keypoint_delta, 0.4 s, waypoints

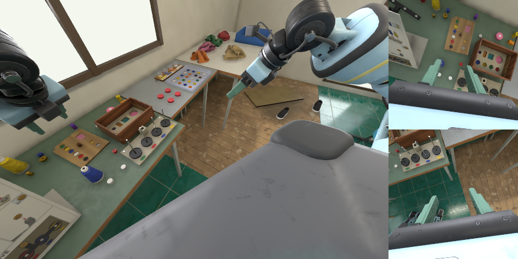R 140 245 383, -39 87 30, 58 -2 81, 67. L -387 254 240, -47 86 19, 37 0 93, 52. Base. Head -30 50. Camera 1366, 0 77 64, 100 0 0

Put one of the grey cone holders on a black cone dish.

R500500500500500501500500501 L432500429491500493503501489 B500500500
